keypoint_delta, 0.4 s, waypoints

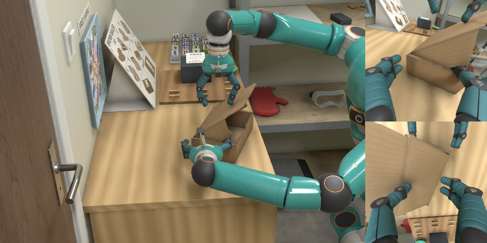R 77 643 1294, -3 100 -3, -100 -3 1, 58, tips 0 -39 146, 12 37 147, -12 37 147. L 39 739 1205, 5 24 97, 99 -14 -1, 104, tips 0 63 145, 12 -58 147, -12 -58 147. Base. Camera 801, -2 48 88, 100 4 0

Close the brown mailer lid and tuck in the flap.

R512501490508499505494499500t500493500m500499500 L517502490477503503510497497t500494501i500500500m500500499 B509505488
